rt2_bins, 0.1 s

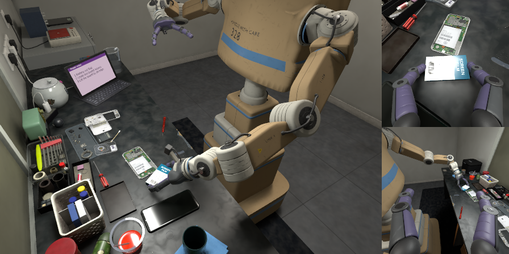R 319 -173 301, 15 96 -22, 98 -17 -7, 126, tips 0 -74 146, 0 74 147. L 562 197 17, 36 -63 -68, -87 -50 0, 83, tips 0 52 146, 0 -47 147. Camera 713 647 615, -39 -66 -64, -86 50 0

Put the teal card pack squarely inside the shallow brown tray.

0 128 128 128 128 128 128 0 128 128 128 128 128 128 128 128 128 128 128 128 122 128 130 129 128 125 130
